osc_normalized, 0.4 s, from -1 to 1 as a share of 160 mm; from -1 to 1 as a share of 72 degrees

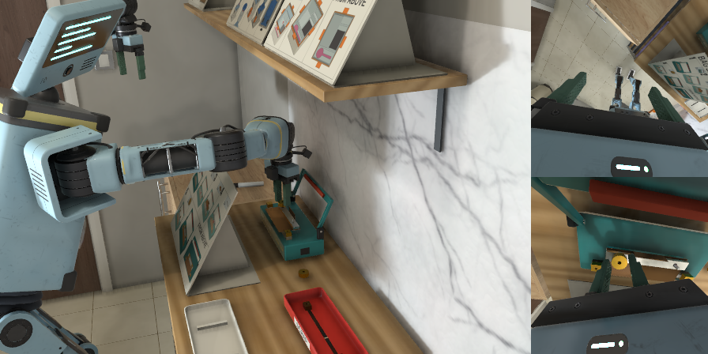R 629 -295 100, 0 1 -100, -10 -99 -1, 31. L 451 192 455, 0 0 -100, 0 -100 0, 110. Base. Camera -401 -1426 799, 60 70 -38, 74 -67 -5

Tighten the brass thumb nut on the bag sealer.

[-0.001, 0.000, -0.021, 0.001, 0.000, 0.152, 1.00, 0.000, 0.000, 0.000, 0.000, 0.000, 0.000, -1.00, 0.000, 0.000, 0.000]
